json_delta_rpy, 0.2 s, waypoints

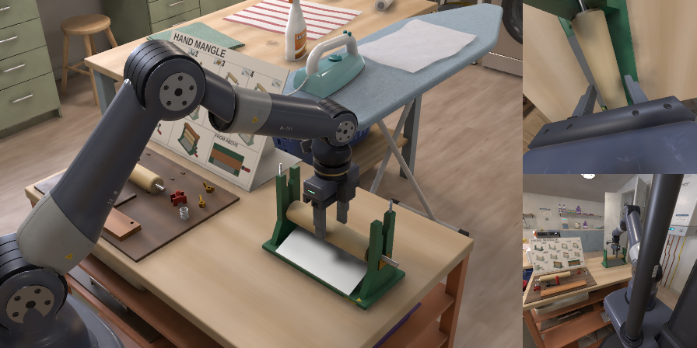R 602 -149 99, 0 -1 -100, 100 0 0, 54. Base. Camera -169 -763 860, 58 60 -55, 70 -71 -4

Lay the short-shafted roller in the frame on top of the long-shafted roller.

{"arm": {"position": {"x": 0.7, "y": 0.3, "z": 36.7}}}
